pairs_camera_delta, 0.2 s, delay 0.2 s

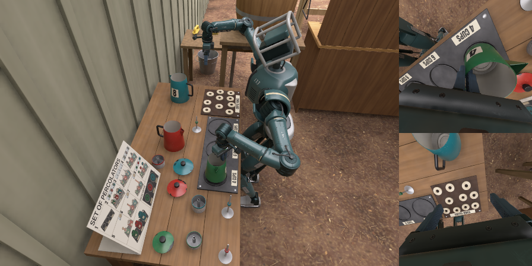R 49 -502 1602, 0 69 72, 12 -71 69, 110. L 124 128 1227, 7 65 76, -81 49 -33, 4. Base. Camera 1103, 0 -69 -72

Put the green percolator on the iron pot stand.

R: position x=+0 y=+0 z=+0 | L: position x=+0 y=+14 z=+15 rotation rx=-0.1 ry=-0.2 rz=+0.1 grip=-4 | base forward=+0 left=+0 turn_left=+0.0
